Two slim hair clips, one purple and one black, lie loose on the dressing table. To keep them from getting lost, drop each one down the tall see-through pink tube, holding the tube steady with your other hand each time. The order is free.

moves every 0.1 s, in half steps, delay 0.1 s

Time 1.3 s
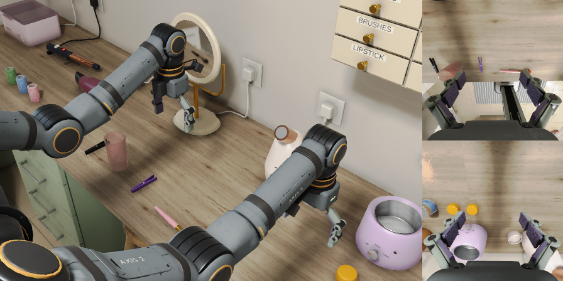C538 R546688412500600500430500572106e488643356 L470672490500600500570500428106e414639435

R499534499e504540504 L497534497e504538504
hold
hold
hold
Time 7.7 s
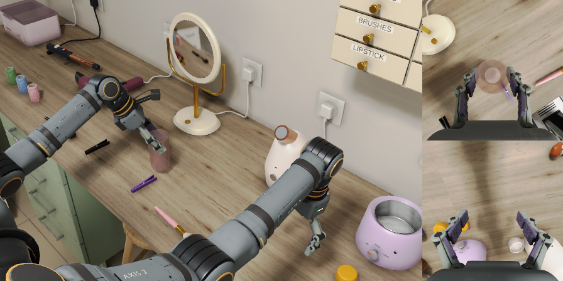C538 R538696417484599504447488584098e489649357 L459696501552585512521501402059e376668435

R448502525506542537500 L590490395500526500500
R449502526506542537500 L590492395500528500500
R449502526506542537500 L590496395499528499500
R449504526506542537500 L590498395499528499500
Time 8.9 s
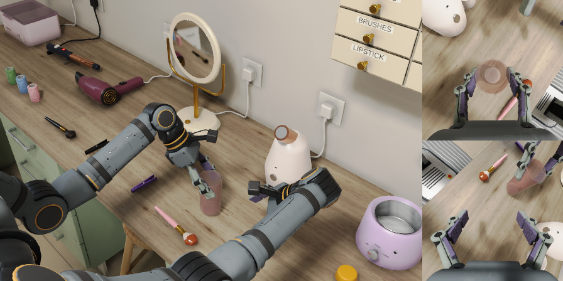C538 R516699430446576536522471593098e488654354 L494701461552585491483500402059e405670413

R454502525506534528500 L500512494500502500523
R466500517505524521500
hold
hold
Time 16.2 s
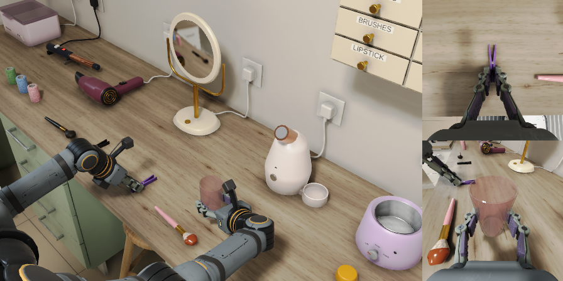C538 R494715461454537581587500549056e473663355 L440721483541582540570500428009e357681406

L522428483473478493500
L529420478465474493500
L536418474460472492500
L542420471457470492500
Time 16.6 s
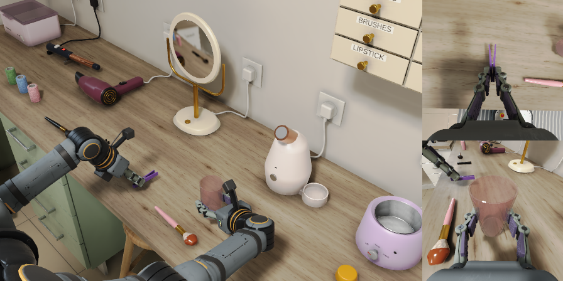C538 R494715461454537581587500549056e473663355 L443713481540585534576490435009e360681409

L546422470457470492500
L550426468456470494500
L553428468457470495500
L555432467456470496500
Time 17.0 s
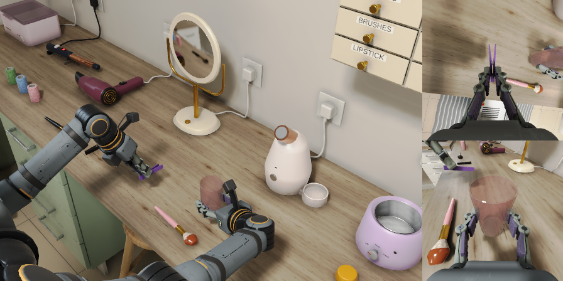C538 R494715461454537581587500549056e473663355 L449702477539589522584475452009e370680415

L557434467456470496500
L557438467456470496500
L559440468455470498500
L559442468456472499500
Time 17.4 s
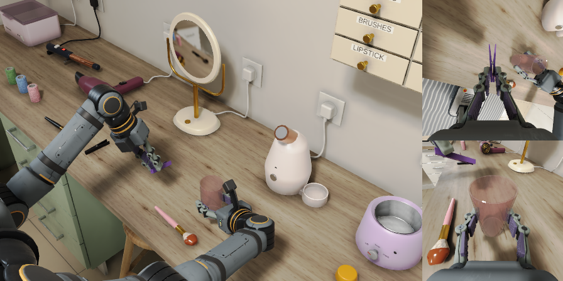C538 R495715461454537581587500549056e473663355 L458692472539592507589464473009e383676419

L560444467456472499500
L562448468458472501500
L562452468458470501500
L563458469456470502500
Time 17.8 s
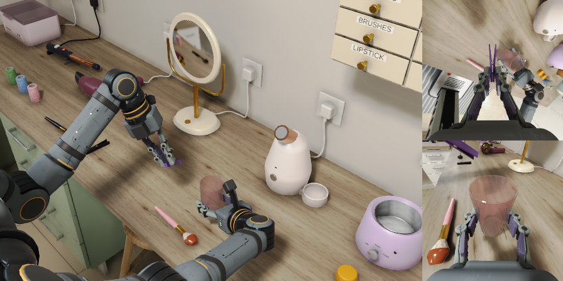C538 R495715461454537581587500549056e473663355 L467684468539592492592460496009e394671423

L563462469456470502500
L565466471456470502500
L565470471458470503500
L565476471459470505500
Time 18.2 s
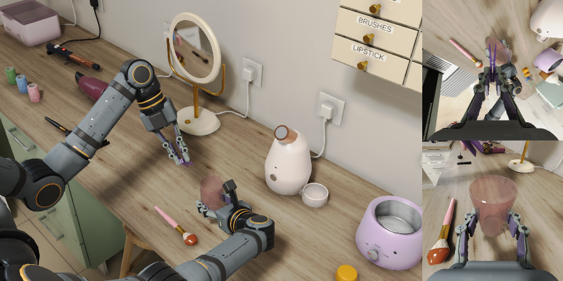C538 R495715461454537581587500549056e473663355 L477678463540589477591464519009e403665426

L565482471459468505500
L565490474459468508500
L553508482459468508500
L544528492459468508500
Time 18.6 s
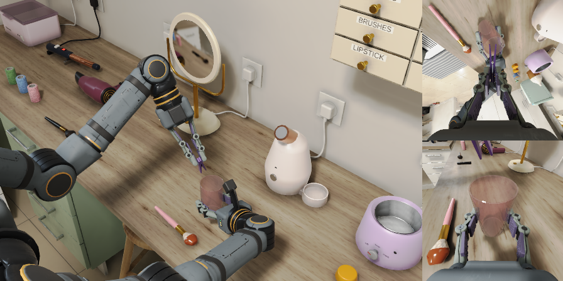C538 R495715461454537581587500549056e473663355 L487675459542584465587473541009e409659427

L530548504462466508500
L519562512462466508500
L509566520466468509500
L502564521470472508500
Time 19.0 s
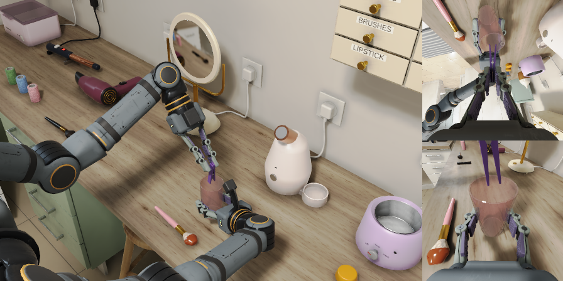C538 R495715461454537581587500549056e473663355 L493681459545577455580488559009e410656430

L497558517480480506500
L495548511
L494532506
hold
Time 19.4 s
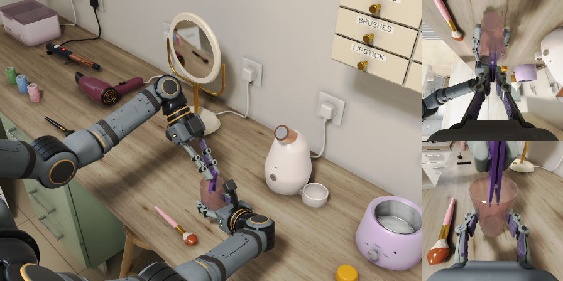C538 R495715461454537581587500549056e473663355 L493690462548572450572500569009e409656432

hold
hold
hold
hold
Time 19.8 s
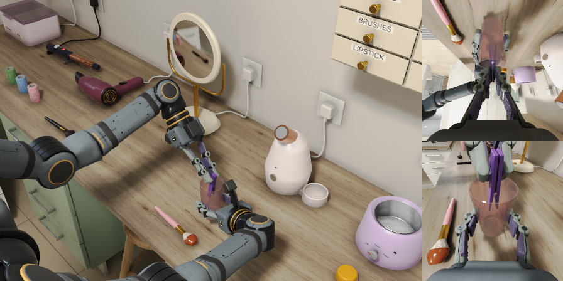C538 R495715461454537581587500549056e473663355 L493692462548572450572500570009e408656432

L497498497500500500524
hold
hold
hold
hold
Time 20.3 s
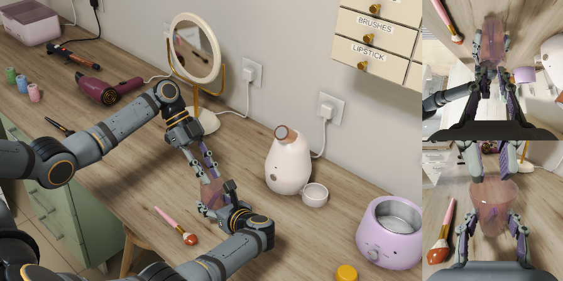C538 R495715461454537581587500549056e473663355 L493692462548572450572500570029e408656432

hold
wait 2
L483482512508508500510
L464466526518514501500
L437458545530524501500
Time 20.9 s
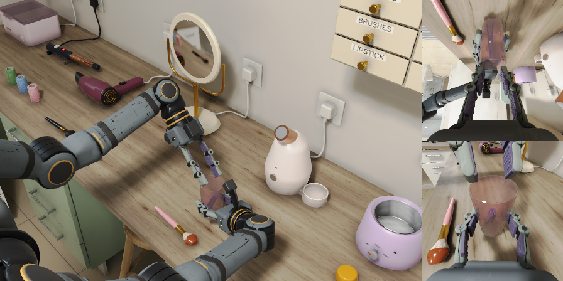C538 R495715461454537581587500549056e473663355 L492692463547573451573499569034e408656432

L419462555535530501500
L406470559540534499500
L401478562541536501500
L398484562542536502500
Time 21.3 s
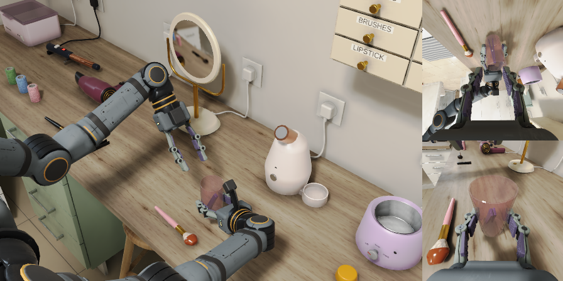C538 R495715461454537581587500549056e473663355 L480686471541581459582487556044e404657435

L396490564542538502500
L395494562542538502500
L395498562541538501500
L395500562542536502500
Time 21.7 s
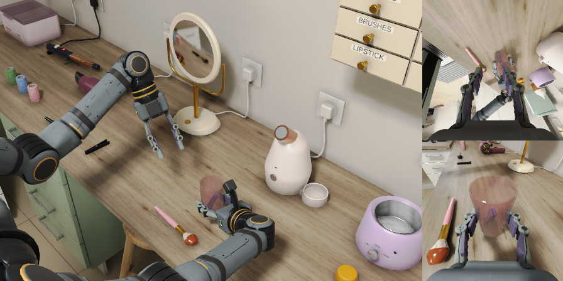C538 R495715461454537581587500549056e473663355 L465684481534589471591477535044e396659439

L395502562542536502500
L395502562542536502500
L396504561542536502500
L396506561541536501500
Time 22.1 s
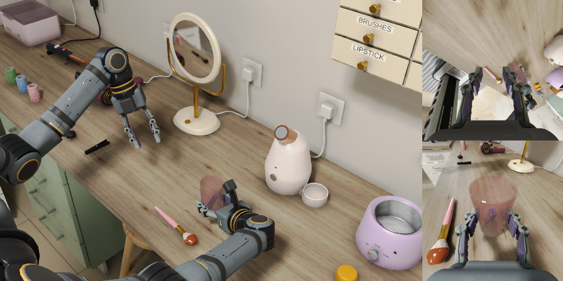C538 R495715461454537581587500549056e473663355 L449685491530594485595472512044e385661441

L396510561544536501500
L396514561542536499500
L398516562544536501500
L399520561541536501500
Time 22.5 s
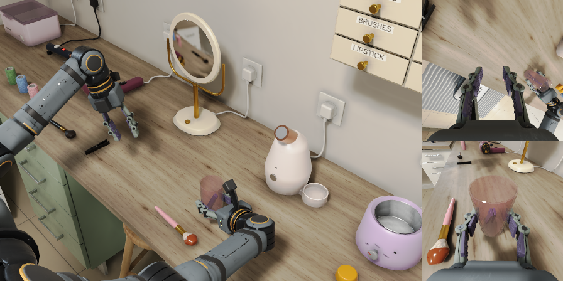C538 R495715461454537581587500549056e473663355 L433687501528596501595472487044e369662443

L400524560542536502500
L402530558542536502500
L403536557544536501500
L407544555542536499500
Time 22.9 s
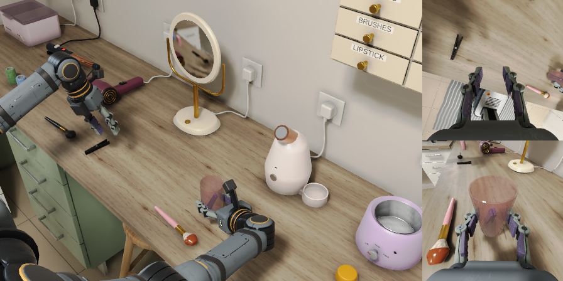C538 R495715461454537581587500549056e473663355 L418691510529594517591478464044e350658443

L410552552542536499500
L416560549542536499500
L423566545542536499500
L436566538540534499500
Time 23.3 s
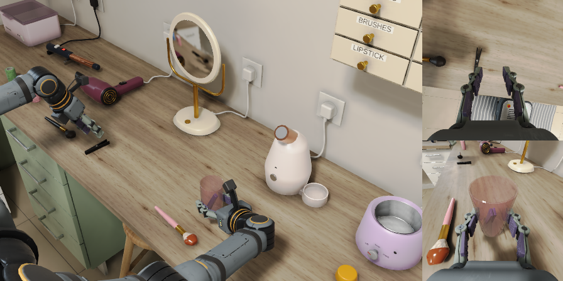C538 R495715461454537581587500549056e474663355 L405699519534589531582488443044e331649442

L450560529535528501500
L465542519524518501500
L480524509514510500500
hold
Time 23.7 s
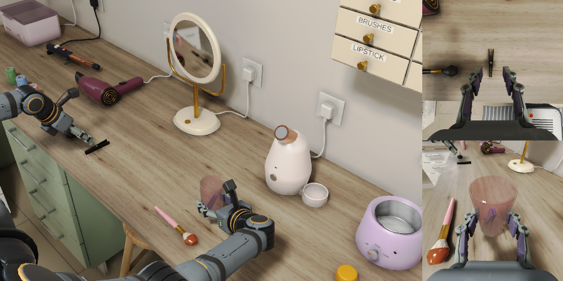C538 R495715461455537581587500549056e474663355 L397708524540583540572499431044e324645439

L497502497
hold
hold
hold
hold
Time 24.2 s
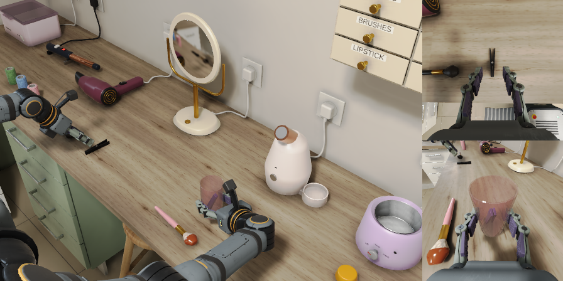C538 R495715461454537581587500549056e474663355 L397709524540582541571500430044e324645438

hold
L501496496
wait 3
L503512503500504500500
L506528508500508500488
L509544511
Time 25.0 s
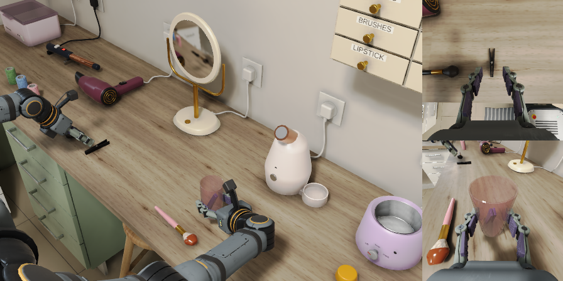C538 R495715461455537581587500549056e474663355 L397709524540582541571500430044e324645438

L511548511
L511548508
L509544506
L504532501501500501500
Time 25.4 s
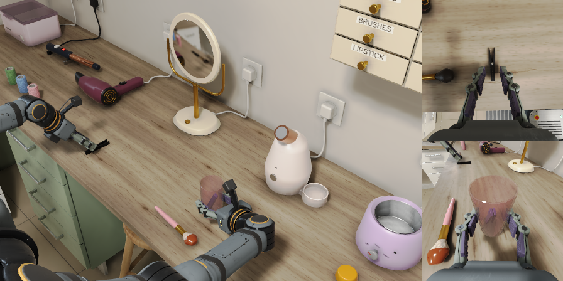C538 R495715461454537581587500549056e474663355 L399717526542582539569500427032e330654437

hold
hold
L500500497500500500468
hold
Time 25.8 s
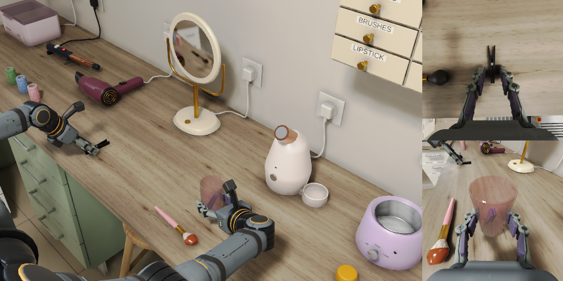C538 R495715461455537581587500549056e474663355 L399721526542582540569500427032e333657436

hold
hold
hold
hold
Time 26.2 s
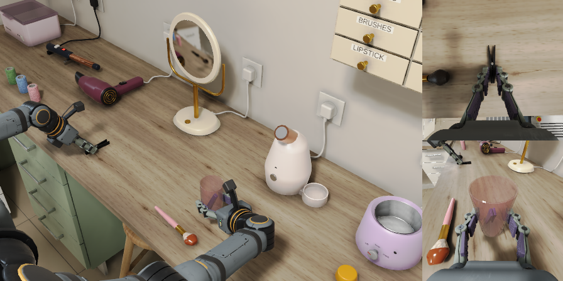C538 R495715461455537581587500549056e474663355 L399721526542582539569500427011e334657436

hold
hold
L511468489493494499500
L525436477483486497500
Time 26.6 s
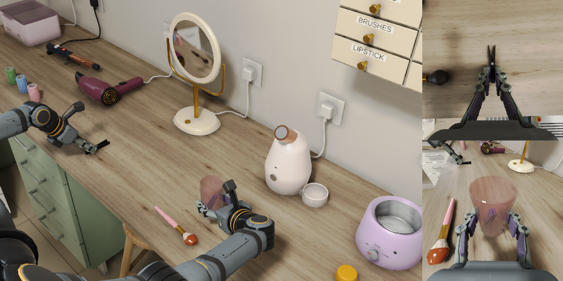C538 R495715461455537581587500549056e474663355 L399721526542582539569500427010e334657436

L547408460473478493500
L564400442465474493500
L580404429460472492500
L588412421457470492500
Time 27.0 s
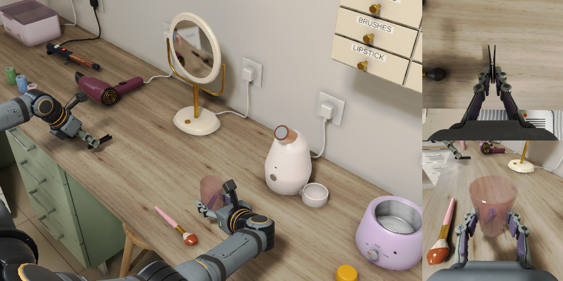C538 R495715461454537581587500549056e474663355 L405711522540585534575491434010e332654438

L594420418457470492500
L598428416456470494500
L601432416456470494500
L603436416455470495500
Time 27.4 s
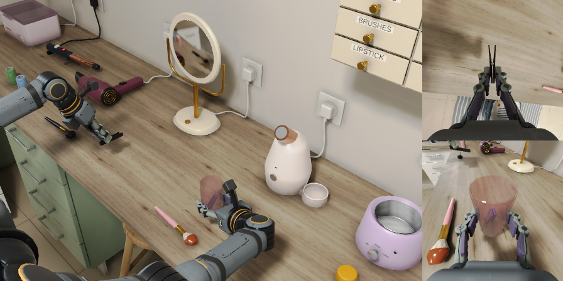C538 R495715461454537581587500549056e474663355 L418699510539589522583475451010e339656440

L603440416455470495500
L605444418455470498500
L603446419455470498500
L606450419456470499500
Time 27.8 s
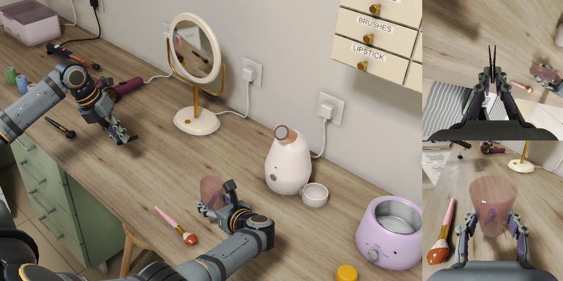C538 R495715461454537581587500549056e474663355 L433690498539592507589464472010e356663440

L605454421455470501500
L605456421455472501500
L605460423456472502500
L605464423456472502500
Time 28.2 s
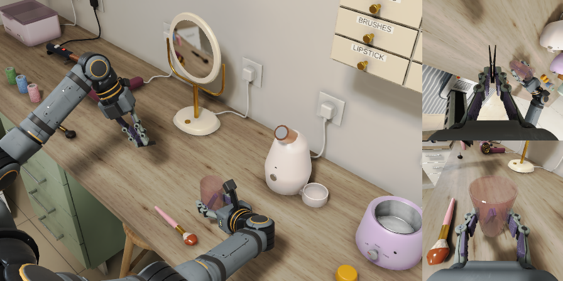C538 R495715461454537581587500549056e473663355 L449683487540591491592460496010e375665439

L604468425458470503500
L605472426458470503500
L604474428458470503500
L604476428459470505500
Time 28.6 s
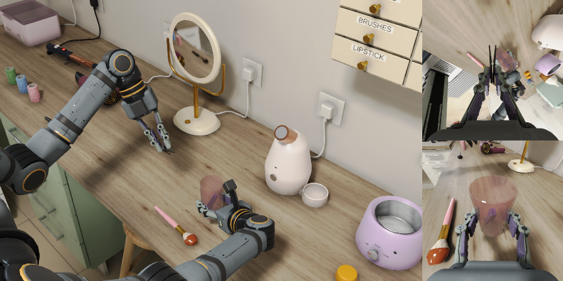C538 R495715461454537581587500549056e473663355 L465678476540588477591463519010e392664436

L604478428458468506500
L601482431459468508500
L595498439459468508500
L584518451459468508500
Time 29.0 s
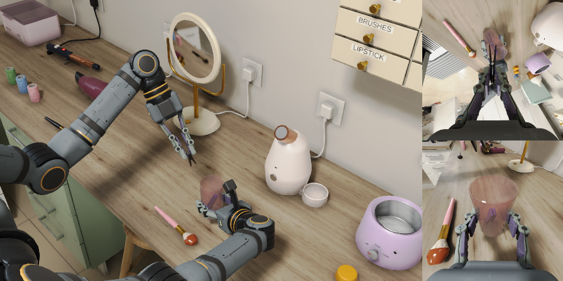C538 R495715461454537581587500549056e473663355 L481675465542583464587473540010e404660432

L560544472461466509500
L537564494461466509500
L516572510466466509500
L503572520470470508500
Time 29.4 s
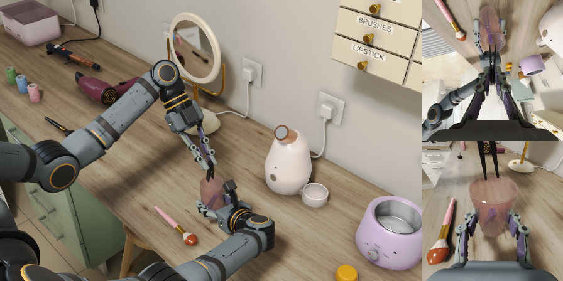C538 R495715461454537581587500549056e473663355 L492680459545577454580488559010e410656430

L496562518
L493550513489488503500
L493532507
hold
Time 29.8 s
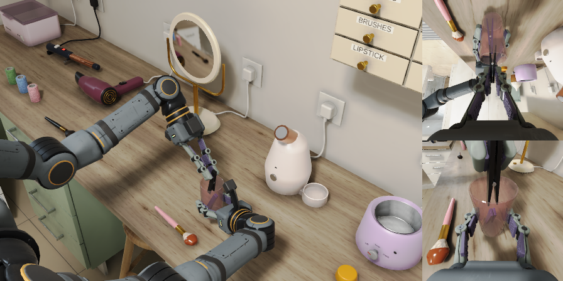C538 R495715461454537581587500549056e473663355 L493690462548572450572500569010e408656432

hold
hold
hold
hold
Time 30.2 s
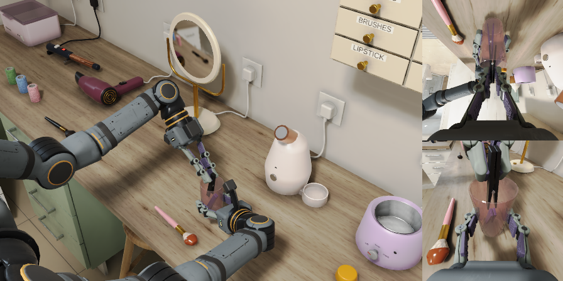C538 R495715461454537581587500549056e473663355 L492692462548572450572500570010e408656432

hold
hold
L499498499
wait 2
L499498499501500501540
L499498499501500501540
L499498499500500500540
L499498499500500500540
L499498499500500500540
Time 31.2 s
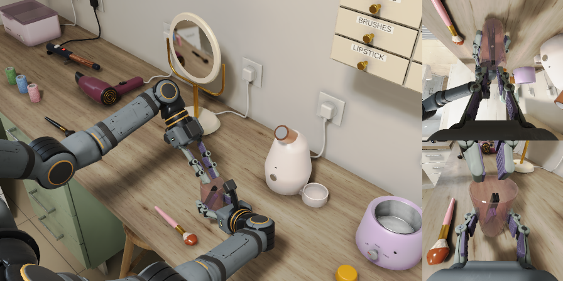C538 R495715461454537581587500549056e473663355 L492692462548572450572500570024e408656432

L499498499500500500540
L500498497500500500538
hold
hold
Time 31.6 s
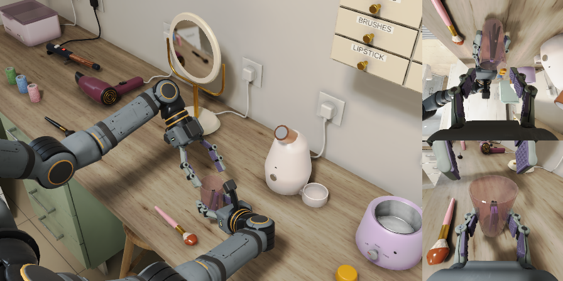C538 R495715461454537581587500549056e473663355 L492692463548572450572501570079e408656433

hold
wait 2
L501520493500500497500
L505544489499500496500
L508560486497500494500
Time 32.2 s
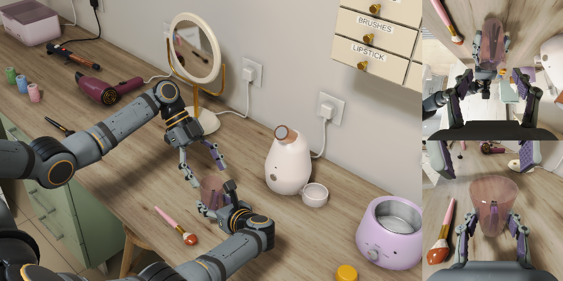C538 R495715461454537581587500549056e473663355 L493694462548572450572500570082e408656432

L508560486496502496500
L505542489
hold
hold
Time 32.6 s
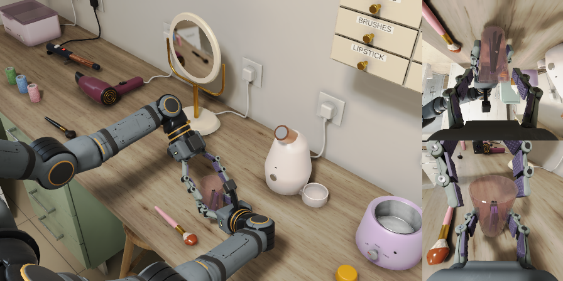C538 R495715461454537581587500549056e473663355 L494702460549570448572500569082e409656432

R497500497500500500526 L499500499501498499468
hold
L499498499
hold
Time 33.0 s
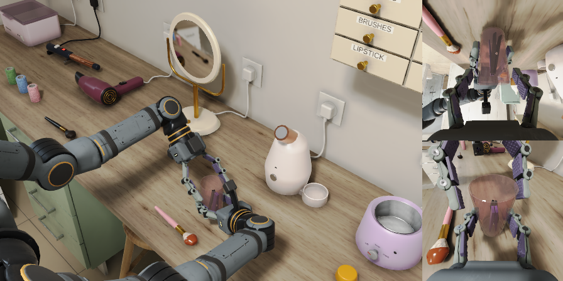C538 R495715461454537581587500549063e473663355 L494703460550570449572500570080e408657432

hold
hold
hold
hold
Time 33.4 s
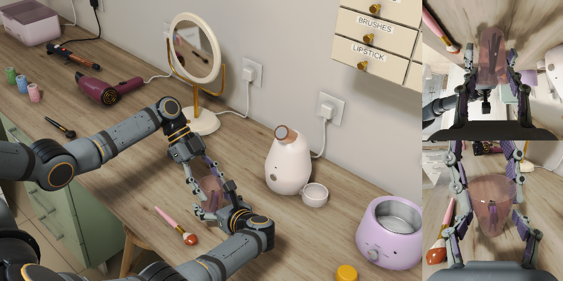C538 R495715461454537581587500549083e473663355 L494703460550570449572499570058e408657431

R499496496
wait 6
R496496496
hold
hold
hold
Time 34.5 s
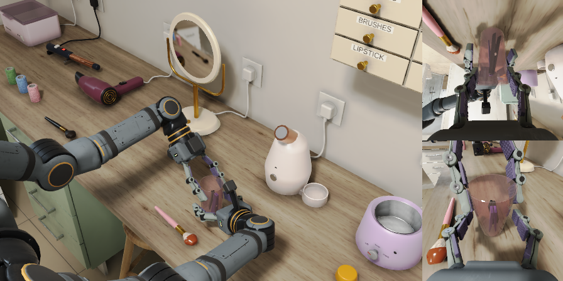C538 R495715460454537581587500549083e473663355 L494703460550570449572500570058e408657431

hold
R508484480 L487480510500496500500
R518472462 L474464527500490500500
R527460446 L451454550500482500500
R527456437 L435458567499478499500
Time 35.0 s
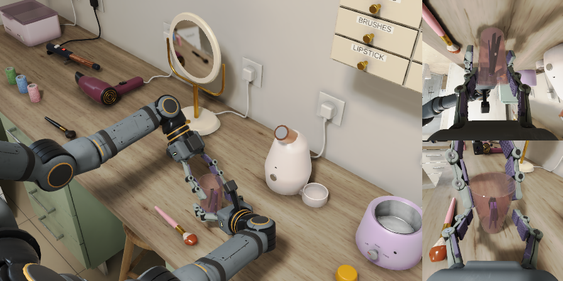C538 R496714459455537581587500549083e472665353 L493701462551570450571499571058e407658432

R530452437 L421468585499476499500
R529450439 L414480595499474499500
R530448443 L411488600500474500500
R525450449 L408494600500474500500
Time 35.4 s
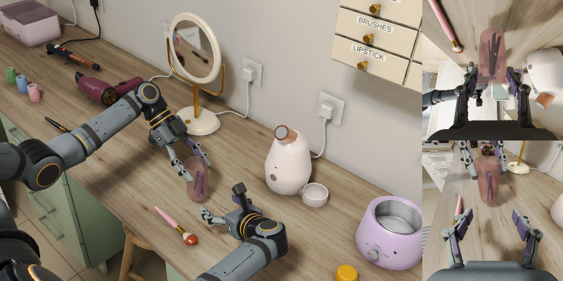C538 R500707450455538581587500549083e471671345 L483696474557569456562500579058e398660436

R518462462 L407496599501474501500
R508476477 L405496600500474500500
L407498602501472501500
L407500602500472500500
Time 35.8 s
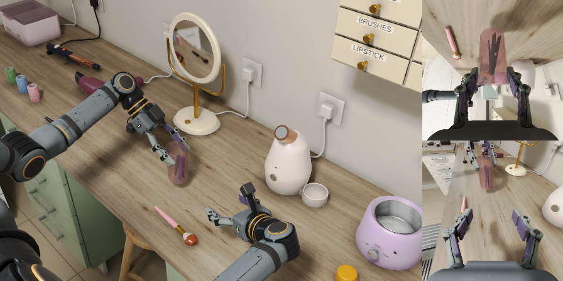C538 R504701443455538581587500549083e471673340 L469695489562569464550500587058e387659442

L411504598500472500500
L418508590500474500500
L432520573501476501500
L450532555501478501500
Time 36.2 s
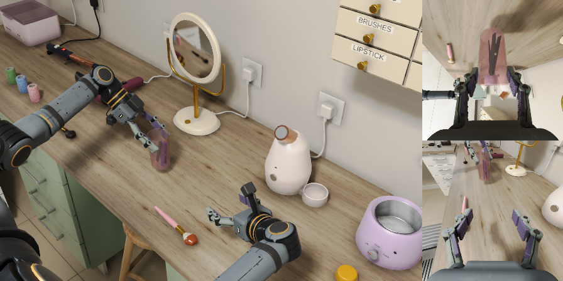C538 R504701443454537581587500549083e472673340 L455696505567569473537500593058e379656448

L469538532
L483536514
L493524504
hold
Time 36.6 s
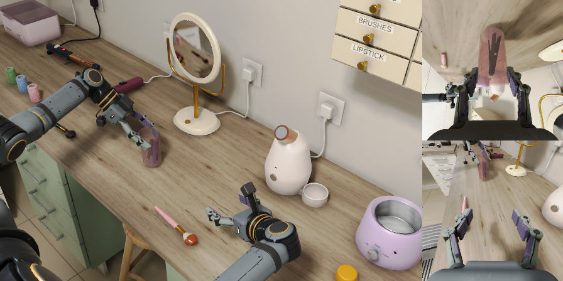C538 R504701443454537581587500549083e472673340 L449702512569569479529500596058e377654449

hold
hold
hold
hold
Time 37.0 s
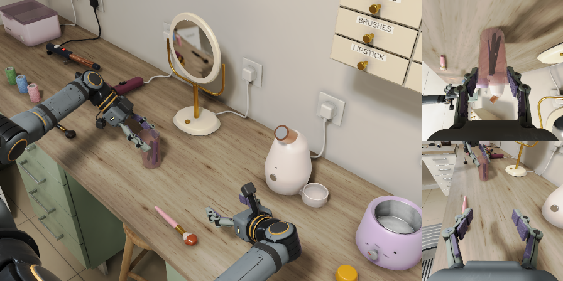C538 R504701443454537581587500549083e472673340 L449703512569569480528500596058e377654450

hold
R501498499
hold
R503500500
hold
R501498499
hold
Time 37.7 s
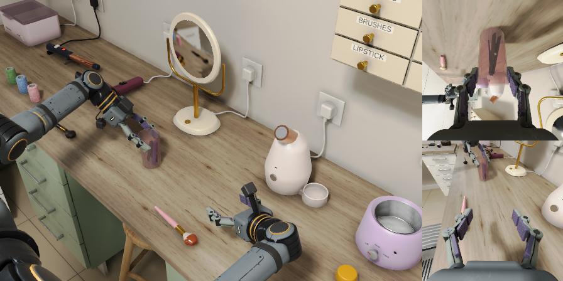C538 R504701443454537581587500549083e472672340 L449703512569569479528500596058e377653450

hold
hold
L499500496500500500524
hold
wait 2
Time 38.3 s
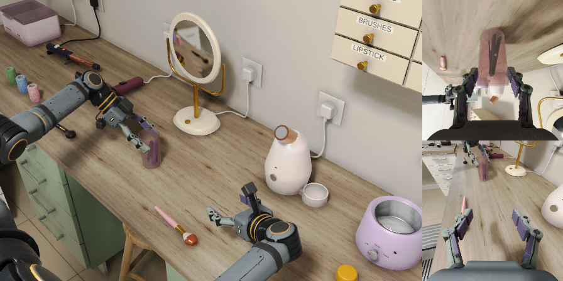C538 R504701443454537581587500549083e472673340 L449703512569569479528500596067e377654450

hold
hold
L492486500
L476466505
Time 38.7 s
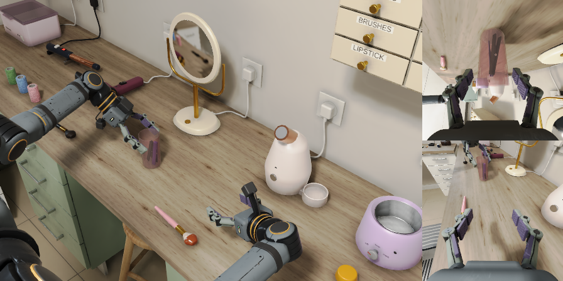C538 R504701443454537581587500549083e472673340 L449703512569569479528500596082e377654449

L458444509
L446430512
L442420511
L444416512
